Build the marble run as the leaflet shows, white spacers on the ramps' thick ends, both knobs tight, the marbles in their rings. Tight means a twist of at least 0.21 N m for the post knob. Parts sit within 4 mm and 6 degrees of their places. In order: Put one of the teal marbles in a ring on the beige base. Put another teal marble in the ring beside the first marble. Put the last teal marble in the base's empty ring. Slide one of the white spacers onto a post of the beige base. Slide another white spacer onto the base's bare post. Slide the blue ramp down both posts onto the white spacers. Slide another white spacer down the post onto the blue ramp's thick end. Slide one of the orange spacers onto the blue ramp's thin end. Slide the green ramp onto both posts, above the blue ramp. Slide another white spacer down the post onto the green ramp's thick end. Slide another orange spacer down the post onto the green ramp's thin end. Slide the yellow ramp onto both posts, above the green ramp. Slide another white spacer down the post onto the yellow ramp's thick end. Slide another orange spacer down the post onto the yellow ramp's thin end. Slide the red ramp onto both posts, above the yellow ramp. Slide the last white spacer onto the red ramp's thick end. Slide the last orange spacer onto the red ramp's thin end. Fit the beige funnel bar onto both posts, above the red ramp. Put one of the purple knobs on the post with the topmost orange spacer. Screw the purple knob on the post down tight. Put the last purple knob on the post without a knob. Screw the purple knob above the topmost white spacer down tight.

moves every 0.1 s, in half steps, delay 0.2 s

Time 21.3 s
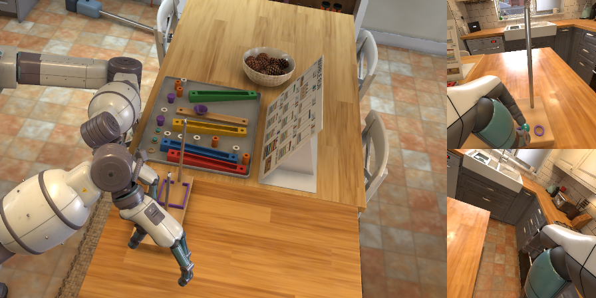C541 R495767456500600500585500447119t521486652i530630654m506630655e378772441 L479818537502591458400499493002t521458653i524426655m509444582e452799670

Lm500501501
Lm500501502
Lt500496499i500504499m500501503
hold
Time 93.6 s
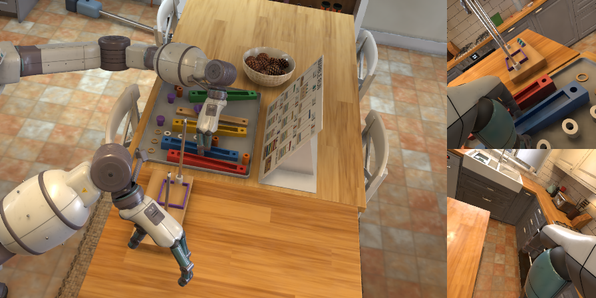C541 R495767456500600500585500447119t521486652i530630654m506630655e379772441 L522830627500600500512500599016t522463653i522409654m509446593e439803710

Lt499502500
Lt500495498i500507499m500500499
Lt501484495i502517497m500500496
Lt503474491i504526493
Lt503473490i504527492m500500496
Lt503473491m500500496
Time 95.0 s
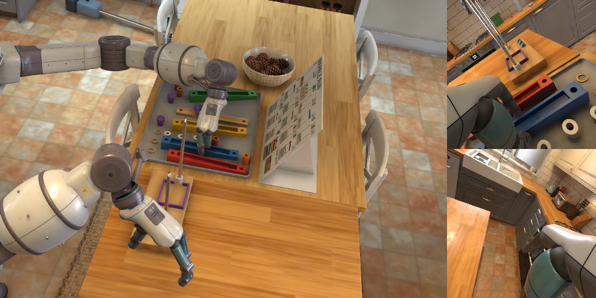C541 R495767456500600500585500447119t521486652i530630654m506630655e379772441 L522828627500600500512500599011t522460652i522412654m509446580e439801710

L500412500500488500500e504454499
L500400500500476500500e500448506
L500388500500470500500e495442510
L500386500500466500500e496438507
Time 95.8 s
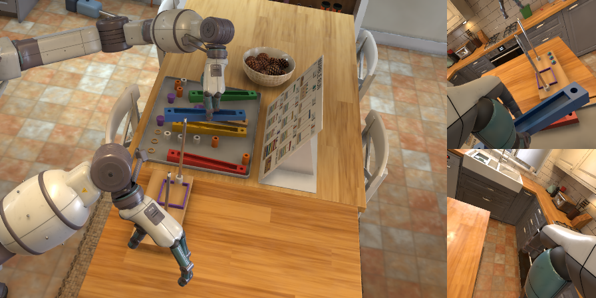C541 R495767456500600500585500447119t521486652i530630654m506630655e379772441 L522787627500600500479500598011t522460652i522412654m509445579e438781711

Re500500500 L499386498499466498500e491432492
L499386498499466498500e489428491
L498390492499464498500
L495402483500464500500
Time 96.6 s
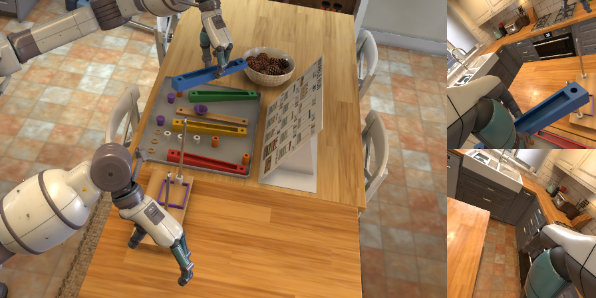C541 R495767456500600500585500447119t521486652i530630654m506630655e379772441 L519749616500600500432500573011t522460652i522412654m509445579e436756704

L466508389500466500500e507468459
L467510391500466500500e510474449
L468506388499466498500e510464439
L469508390499466498500e508466435
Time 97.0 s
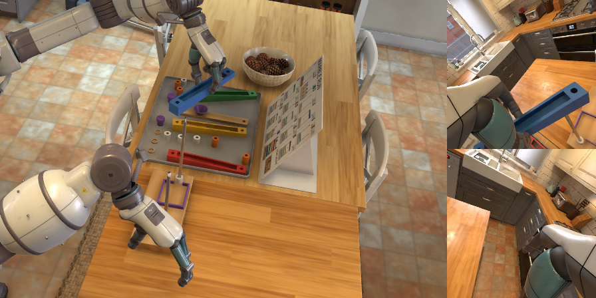C541 R495767456500600500585500447119t521486652i530630654m506630655e379772441 L513750596500600500417499556011t522460652i522412654m509445579e438750696

L467506391498466499500e508464427
L467508391500466500500e507466417
L468506395500466500500e504464412
L472506402499468498500e502468412
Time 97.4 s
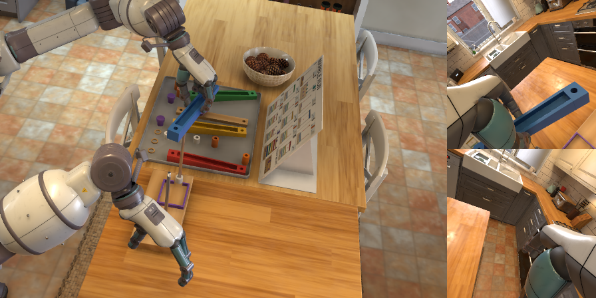C541 R495767456500600500585500447119t521486652i530630654m506630655e379772441 L507752574500600500406500534011t522460652i522412654m509445579e439742681

L477506419499474498500e499476425
L483504442500482500500e498482442
L491502467500490500500
L495500489499496498500
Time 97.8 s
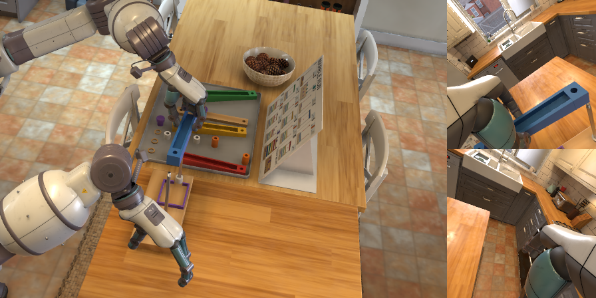C541 R495767456500600500585500447119t521486652i530630654m506630655e379772441 L502753557500600500401500516011t522460652i522412654m509445579e440737665

hold
L501498502
hold
hold
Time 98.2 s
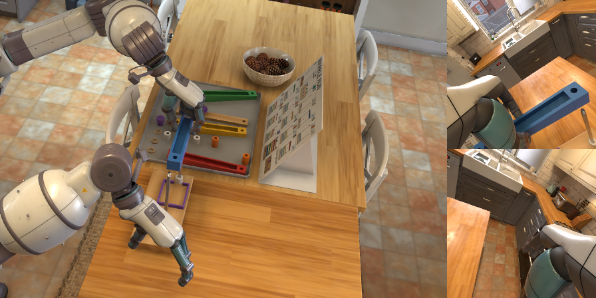C541 R495767456500600500585500447119t521486652i530630654m506630655e379772441 L502753556501600500401501514011t522460652i522412654m509445579e439736663

hold
hold
hold
L489510505496498501500
L481520507494498502500
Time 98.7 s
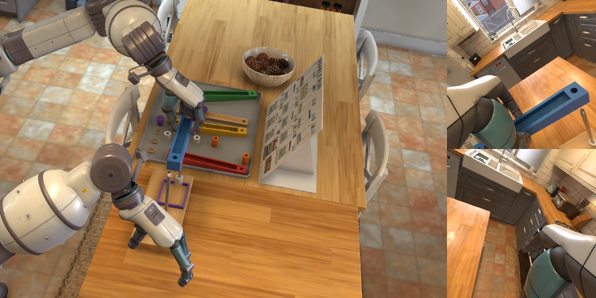C541 R495767456500600500585500447119t521486652i530630654m506630655e379772441 L502753555501600500401501514011t522460652i522412654m509445579e439736663

L484526509494500502500
L491524505496500501500
L496524501
L498522499
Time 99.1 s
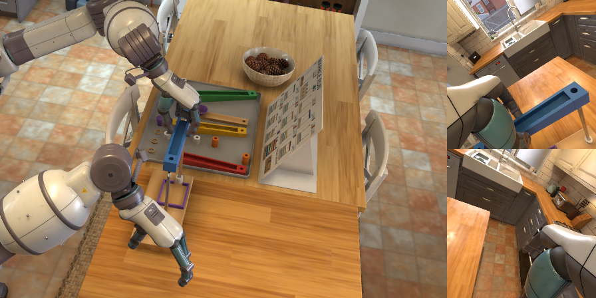C541 R495767456500600500585500447119t521486652i530630654m506630655e379772441 L499757557500600497401501514011t522460652i522412654m509445579e440740668

L500520500
L500518500
L501518502
L500518500
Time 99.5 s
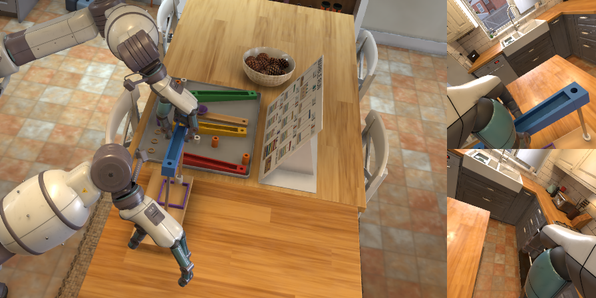C541 R495767456500600500585500447119t521486652i530630654m506630655e379772441 L499762556500600497401500513011t522460652i522412654m509445579e441742669

hold
L500504500e497494503
Le497494503
hold
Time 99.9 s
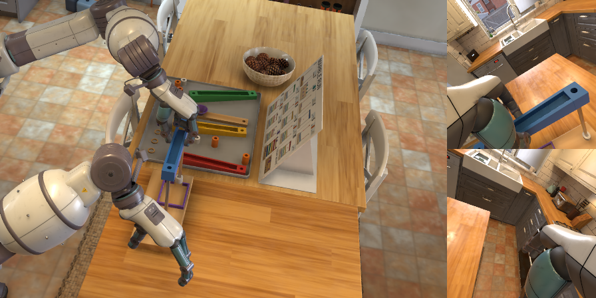C541 R495767456500600500585500447119t521486652i530630654m506630655e379772441 L499765556500600496401500513011t522460652i522412654m509445579e442743669

hold
hold
L500522500
L500546500
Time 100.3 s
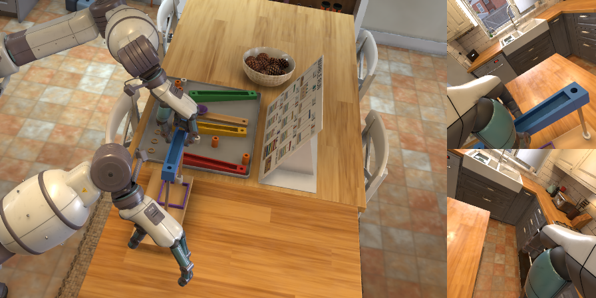C541 R495767456500600500585500447119t521486652i530630654m506630655e379772441 L499765556500600496401500513011t522460652i522412654m509445579e442743670

L500564500
L500566500e510528512
L500570500e508528514
L498582501e510534514
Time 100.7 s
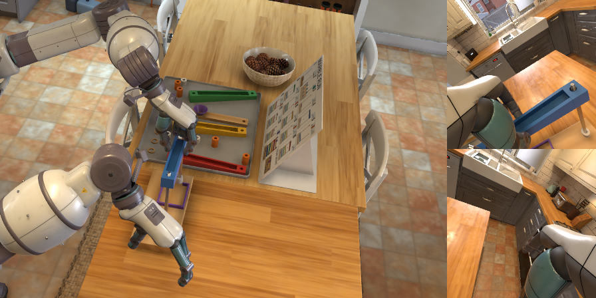C541 R495767456500600500585500447119t521486652i530630654m506630655e379772441 L499775556500600496401501513011t522460652i522413654m509445579e444748672

L500594500e513542511
L500590500e512542513
L499620498500500508500e516554512
L510506497501500502500
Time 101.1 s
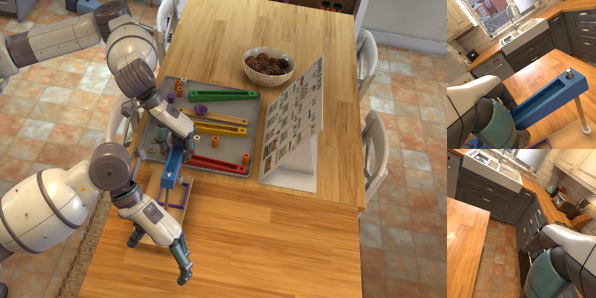C541 R494766457500600500585500447119t521486652i530630654m506630655e379772441 L499781557505600496401506513005t523456651i523418653m509444578e444751673

L512506497499500504500
Lt502477491i504523493
hold
hold
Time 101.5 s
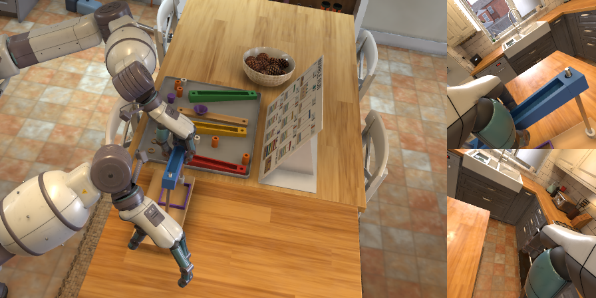C541 R496768456500600500585500447119t521486652i530630654m506630655e379772441 L501781556507600497401508514005t522457652i523419653m509444579e444750673

hold
L502506499
L502504499
L500502500
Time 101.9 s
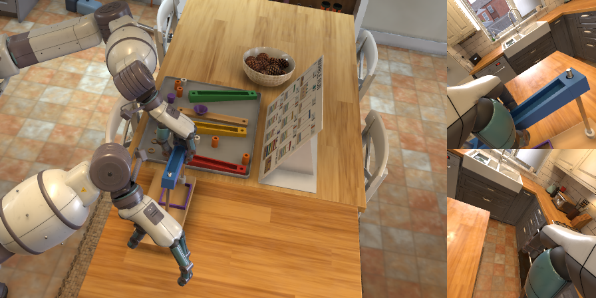C541 R495767456500600500585500447119t521486652i530630654m506630655e379772441 L501781556507600497401507514005t522456652i524419653m509444579e444751673

hold
hold
hold
hold
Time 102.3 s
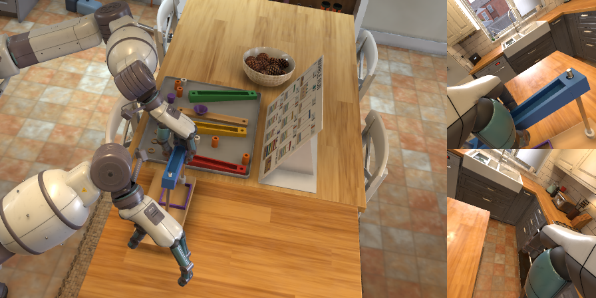C541 R495767456500600500585500447119t521486652i530630654m506630655e379772441 L501781556506600497401507514005t522456652i524419653m509444579e444751673

hold
hold
hold
hold
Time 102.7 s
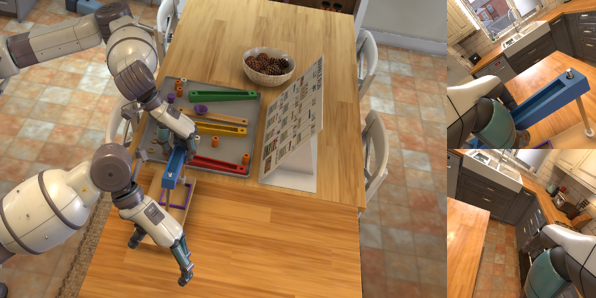C541 R495767456500600500585500447119t521486652i530630654m506630655e379772441 L501781556506600497401507514005t522456652i524419653m509444579e444751673

hold
hold
hold
hold
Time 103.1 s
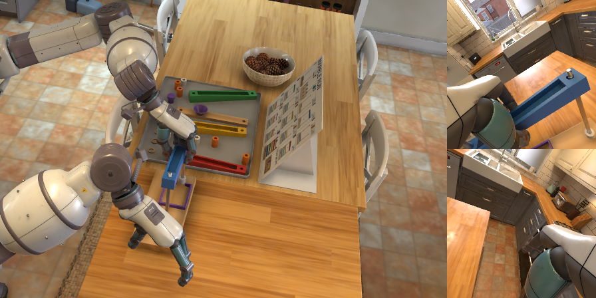C541 R495767456500600500585500447119t521486652i530630654m506630655e379772441 L501781556506600497401507514005t522456652i524419653m509444579e444751673

hold
hold
hold
hold
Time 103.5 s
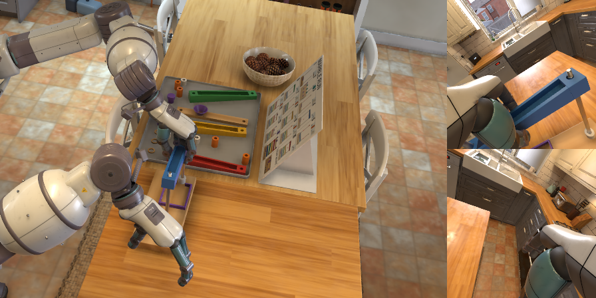C541 R495767456500600500585500447119t521486652i530630654m506630655e379772441 L501781556506600497401507514005t522456652i524419653m509444579e444751673

L500500500t502479492i502519494
L500498500t501485495i501513497
Lt501489496i501509498
Lt501491498i501507499
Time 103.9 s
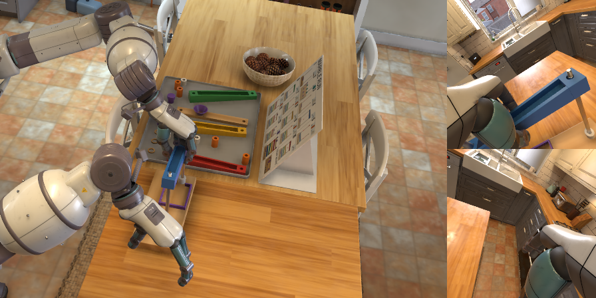C541 R495767456500600500585500447119t521486652i530630654m506630655e379772441 L501781556506600497401507514005t522457652i523419653m509444579e444751673

Lt501493498i501505499
Lt500494499i500503500
Lt500496499i500502500
Lt500498499i500501500
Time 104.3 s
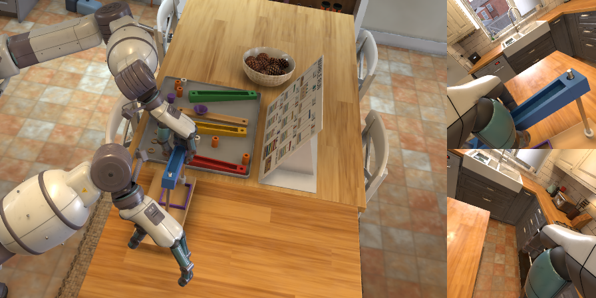C541 R495767456500600500585500447119t521486652i530630654m506630655e379772441 L500781556506600496401506513007t522458652i523417654m509444579e444751673

Lt500499500i500499500
Lt500501500i500498500m500500502
L500500500
Li500501500m500500501
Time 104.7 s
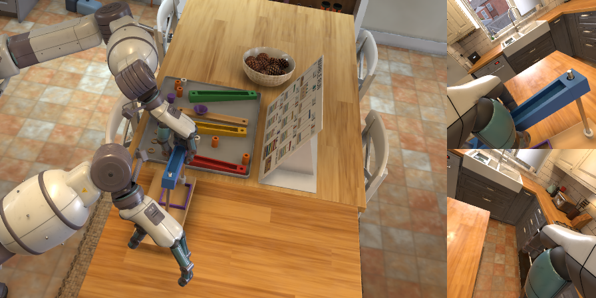C541 R495767456500600500585500447119t521486652i530630654m506630655e379772441 L500781556505600496401506513009t522459653i523415654m509445580e445751673

Lm500500499
Li500501500
Lt500501500i500499500
Lm500500499
Lt500503500i499497500
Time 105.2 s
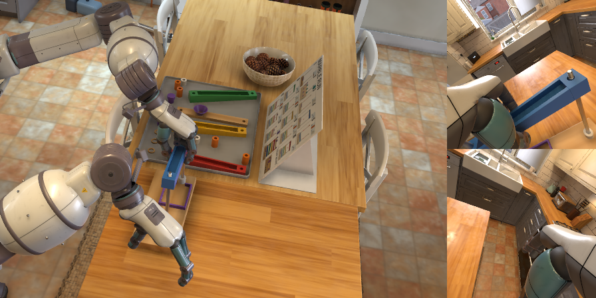C541 R495767456500600500585500447119t521486652i530630654m506630655e379772441 L501781556505600496401506513010t522460653i523415654m509444580e445751673

Lt500509500i499493500m500500502
Lt500513500i499492500m500499506
Lt500511500m500500509
Lt500507500i500498500m500500508
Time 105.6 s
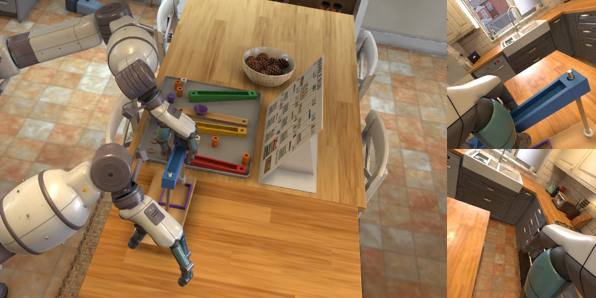C541 R495767456500600500585500447119t521486652i530630654m506630655e379772441 L500781556505600496401506513018t522466653i522410654m509444581e445751673

Li500501500m500501504
Lt500502501m500500504
Lm500500505
Li500501500m500500506
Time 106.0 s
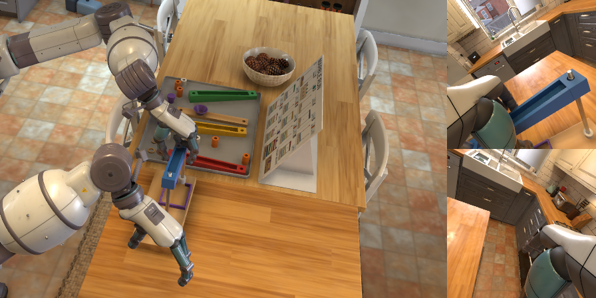C541 R495767456500600500585500447119t521486652i530630654m506630655e379772441 L500781556505600496401506513029t521475653i522407654m509445589e444751673

Lm499501505
Lm499500504
L502504499
L505496495499502504500
L507488488498502507500e500492485
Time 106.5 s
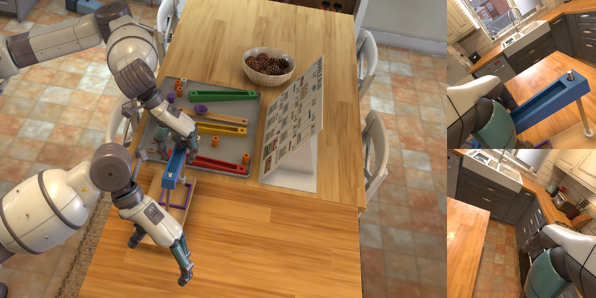C541 R495767456500600500585500447119t521486652i530630654m506630655e379772441 L500780556506600496401506513029t521476654i522408654m508446595e444751673

L506482484498502509500m500500499
L504478484498502507500
L502480487496502507500m500500498
L505480488495502505500m500500498
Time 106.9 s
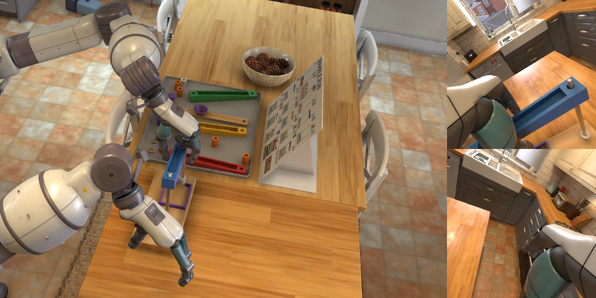C541 R495767456500600500585500447119t521486652i530630654m506630655e379772441 L501777553500600495401501515029t521476654i522408654m508446595e445749670

hold
L503496497
hold
hold
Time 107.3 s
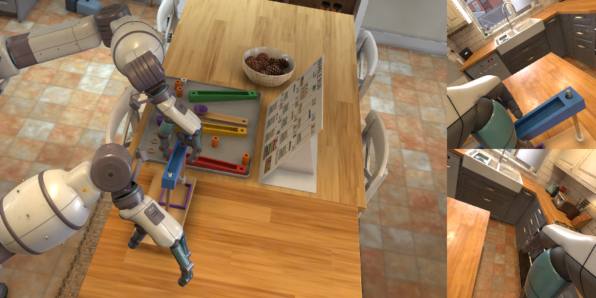C541 R495767456500600500585500447119t521486652i530630654m506630655e379772441 L502775552498600493401499515029t521476654i522408654m508446593e445749668

hold
Lt500496500i500502501
Lt500494500i500504501
Li500505500
Lt500495500i501507500
Lt500500499i501507500
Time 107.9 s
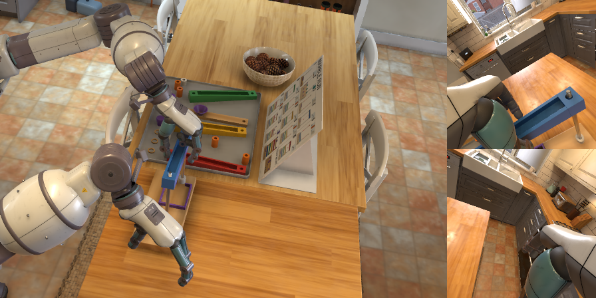C541 R495767456500600500585500447119t521486652i530630654m506630655e379772441 L502775552498600493401499516023t521472654i522410655m508446593e445749668

Lt500501500i501506500
Li501507500
L500500500i500506500
Lt500498500i500502500
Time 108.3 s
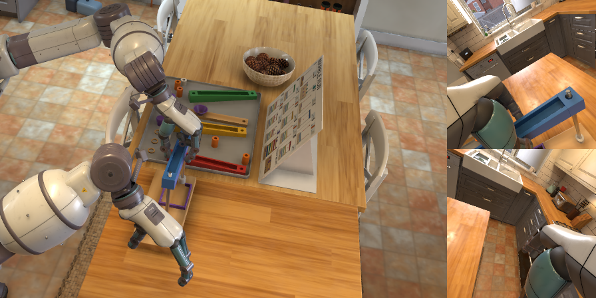C541 R495767456500600500585500447119t521486652i530630654m506630655e379772441 L502775552498600493401499515020t521472653i523418655m508446593e445749668

Lt501488498i501510497m500500498
Lt502478495i503520493m501501496
Lt503471491i505528489
Lm500500496
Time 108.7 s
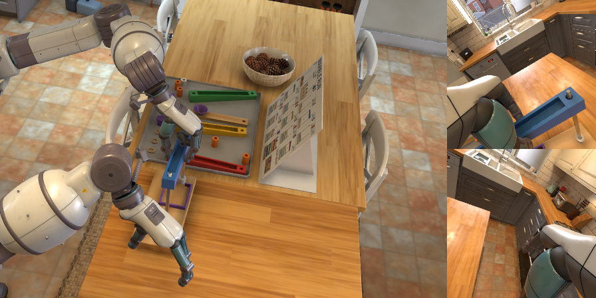C541 R495767456500600500585500447119t521486652i530630654m506630655e379772441 L502775552498600493401499515016t521470653i523421655m508446591e445749668

Lt503471491i505528489m500500496
Lm500500496
Lm500500496
hold
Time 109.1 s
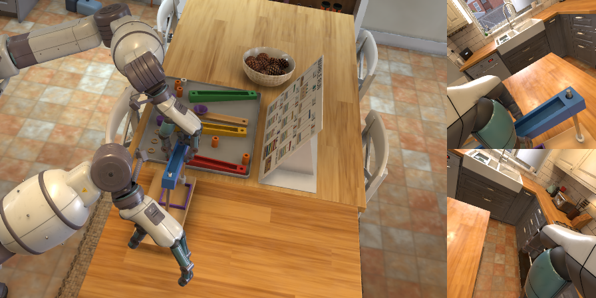C541 R495767456500600500585500447119t521486652i530630654m506630655e379772441 L502775552498600493401499515015t522469653i524421655m509447586e445749668

L499496498502502501500m500500496
L499494498506502500500
L499490498508500500500
L499486498510500497500m500499498
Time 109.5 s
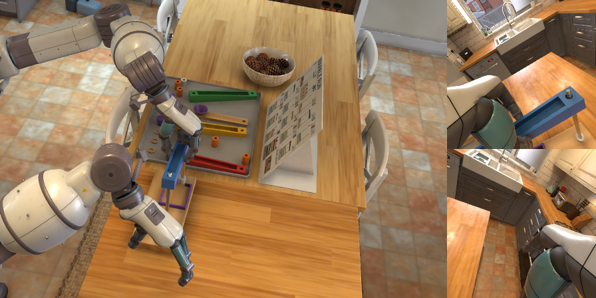C541 R495767456500600500585500447119t521486652i530630654m506630655e379772441 L502775552497600495401498516015t522469653i524422655m509446581e445749667

L499486498508500498500
hold
Lm500499499
hold
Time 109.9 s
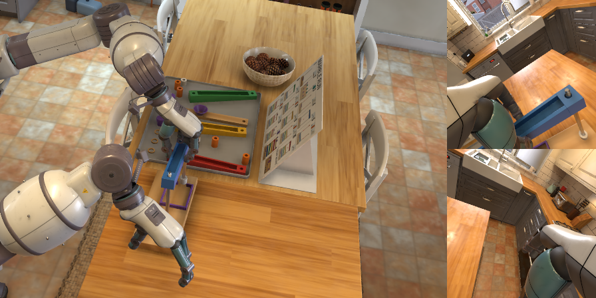C541 R496767456500600500585500447119t521486652i530630654m506630655e379772441 L502774551499600500401499516016t522469653i524422655m509445579e444747664

hold
hold
hold
hold
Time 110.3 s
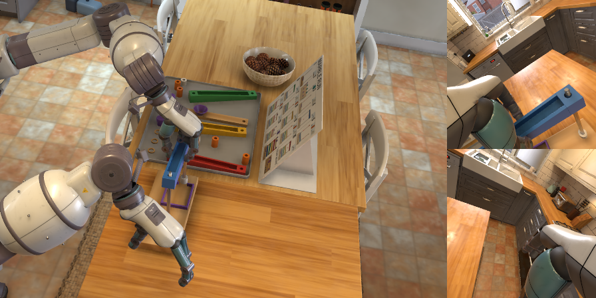C541 R496767456500600500585500447119t521486652i530630654m506630655e379772441 L502774552499600499401499516016t522469653i524422655m509445579e444747665

hold
hold
hold
L496494501497500503500
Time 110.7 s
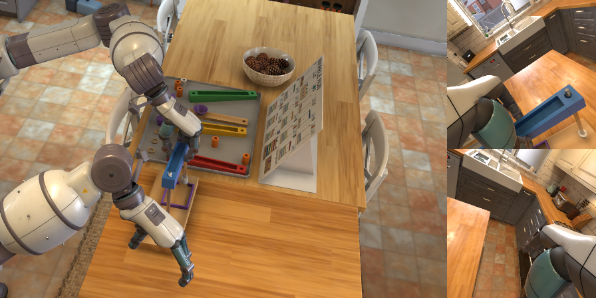C541 R496767456500600500585500447119t521486652i530630654m506630655e379772441 L502774552499600499401499516016t522469653i524422655m509445579e444747665

L497496503492500502500
L499500502490500503500
L499504502492500502500
hold
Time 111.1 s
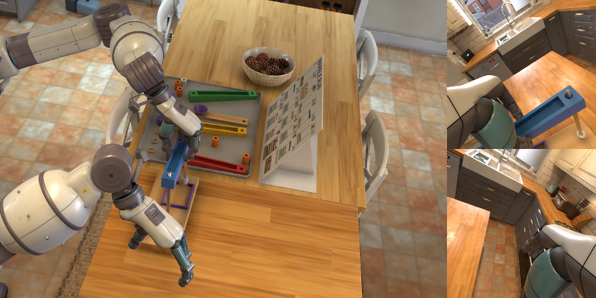C541 R495767456500600500585500447119t521486652i530630654m506630655e379772441 L502774552499600495401499516016t522469653i524422655m509445579e445749667

L498502501499500502500
hold
hold
L496502501
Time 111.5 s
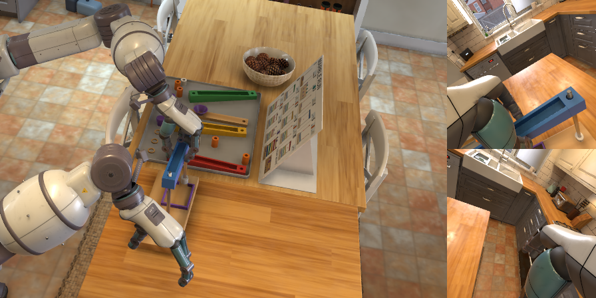C541 R495767456500600500585500447119t521486652i530630654m506630655e379772441 L502774552498600493401499515016t522469653i524421655m509445579e445750668

hold
hold
hold
Lt501485497i502515496
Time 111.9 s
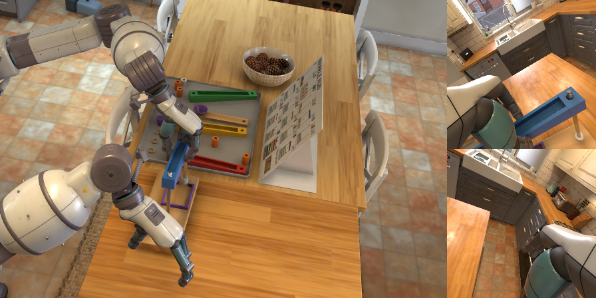C541 R495767456500600500585500447119t521486652i530630654m506630655e379772441 L502774552498600493401499515016t522469653i524421655m509445579e445750668

Lt499500500i500501500
Lt500501500i500499500
hold
Lt500501500i500501499
Lt500502500i500502499
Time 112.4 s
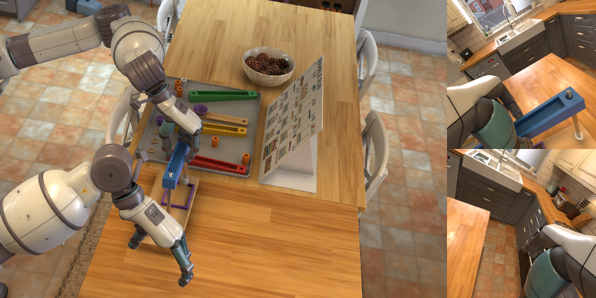C541 R495767456500600500585500447119t521486652i530630654m506630655e379772441 L502774552498600493401499515019t521470653i524417656m509445579e445749668

Lt500505500i499498499m500500501
Lt500507500i499493499m500501506
Lt500508500i498490499m500500507
Li498490499m500500507
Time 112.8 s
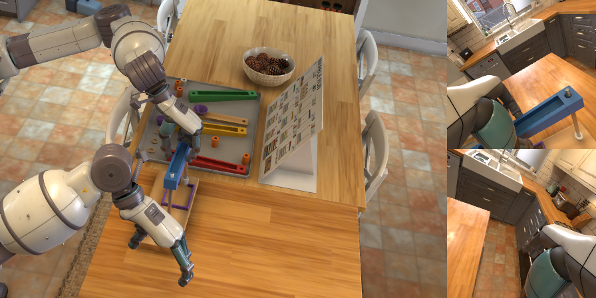C541 R495767456500600500585500447119t521486652i530630654m506630655e379772441 L502774552498600493401499515026t521474653i523412655m509445581e445750668

Lt500502500i499496500m500500507
Lm500501506
Lt500499500i500502500m500500505
hold
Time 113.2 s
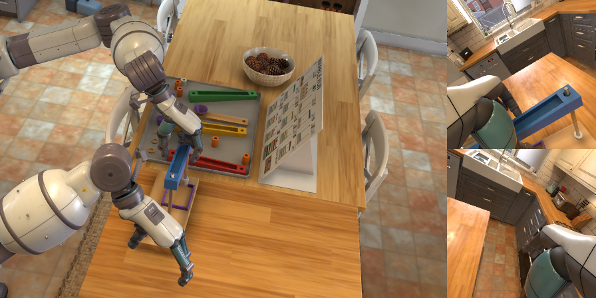C541 R495767456500600500585500447119t521486652i530630654m506630655e379772441 L502775552497600493401499515034t521479653i521404654m509446590e445750668

Li500501500
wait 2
L500498485498500501500t500497500i500503500
L497496470494502500500t500496500e501498483
L497496459492502500500t501488498i502512498m500500497e500496479
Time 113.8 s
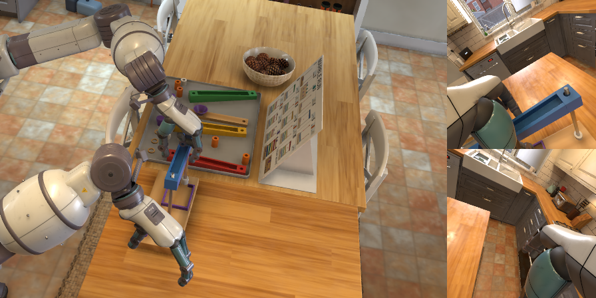C541 R495767456500600500585500447119t521486652i530630654m506630655e379772441 L502774551497600492401498515032t521478653i521406654m509445593e445750667

L497496461492500500500t500501500i500501500m499500500
L498496463492500500500t500503501m500500501
L496494464492500500500i499495501
L496496464492500500500t500501500
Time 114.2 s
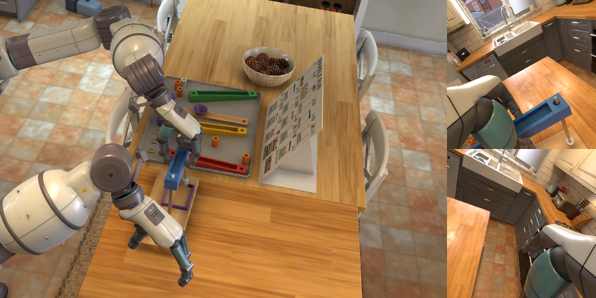C541 R495767456500600500585500447119t521486652i530630654m506630655e379772441 L501774544497599488401499516024t522473653i522411654m508445592e445750662

L498494463492502500500
L498496465492502500500
L498496471492500500500
L498498484
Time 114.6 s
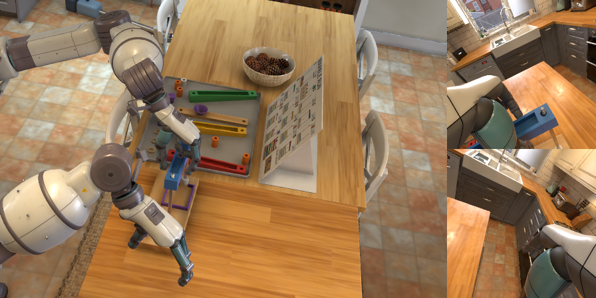C541 R495767456500600500585500447119t521486652i530630654m506630655e379772441 L500773536496598482402499517028t522476653i522408655m509445593e446751658

hold
L500500500
hold
hold
